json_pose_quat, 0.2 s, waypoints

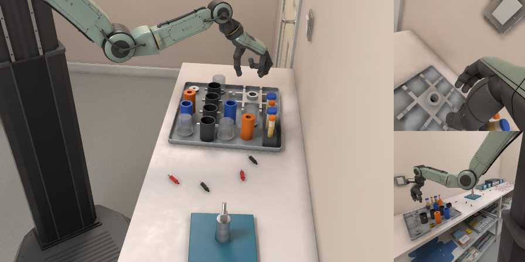R 265 677 154, 0 -2 -100, 48 88 -1, 57, tips 19 18 148, 31 94 150, 8 94 150, -13 49 80. Base. Camera 1317 -233 883, -68 44 -58, 54 84 0
{"arm": {"position": [0.265, 0.677, 0.154], "rotation": [0.004, 0.246, 0.969, -0.008], "gripper": 0.057, "thumb": [0.019, 0.018, 0.148], "index": [0.031, 0.094, 0.150], "middle": [0.008, 0.094, 0.150], "ring": [-0.013, 0.049, 0.080]}, "base": [0.000, 0.000, 0.000]}

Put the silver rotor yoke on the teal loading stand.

{"arm": {"position": [0.255, 0.704, 0.119], "rotation": [0.001, 0.234, 0.972, -0.002], "thumb": [0.019, 0.019, 0.148], "index": [0.030, 0.095, 0.150], "middle": [0.008, 0.094, 0.149]}}
